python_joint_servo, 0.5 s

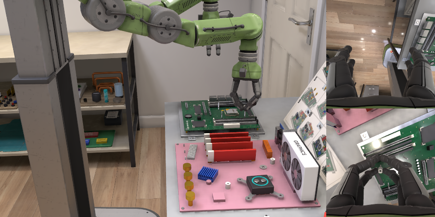R joints -27 19 39 29 134 115 5, 533 1 65, -5 -17 -98, -96 27 0, 0, tips 18 -8 146, 18 6 146, -18 11 147, -18 -13 147. L joints 24 -18 63 69 64 -152 137, 435 356 169, 0 0 -100, 13 -99 0, 126, tips 18 74 147, 18 -74 147, -18 -74 147, -18 74 147. Torso joints 780. Base. Camera 368 -1186 588, -8 91 -41, 100 7 -4
right.servo_j([-0.477, 0.338, 0.676, 0.512, 2.344, 2.013, 0.084])
right.gripper.move(0.000)
right.move_thumb(0.018, -0.008, 0.146)
right.move_index(0.018, 0.006, 0.146)
right.move_middle(-0.018, 0.011, 0.147)
right.move_ring(-0.018, -0.013, 0.147)
left.servo_j([0.421, -0.310, 1.108, 1.196, 1.109, -2.653, 2.392])
left.gripper.move(0.126)
left.move_thumb(0.018, 0.074, 0.147)
left.move_index(0.018, -0.074, 0.147)
left.move_middle(-0.018, -0.074, 0.147)
left.move_ring(-0.018, 0.074, 0.147)
torso.move(0.780)
base.move(0.000, 0.000, 0.000)

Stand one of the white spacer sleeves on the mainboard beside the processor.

right.servo_j([-0.479, 0.387, 0.563, 0.503, 2.399, 1.908, 0.149])
right.move_thumb(0.018, -0.006, 0.145)
right.move_index(0.018, 0.002, 0.144)
right.move_middle(-0.018, 0.004, 0.144)
right.move_ring(-0.018, -0.006, 0.144)
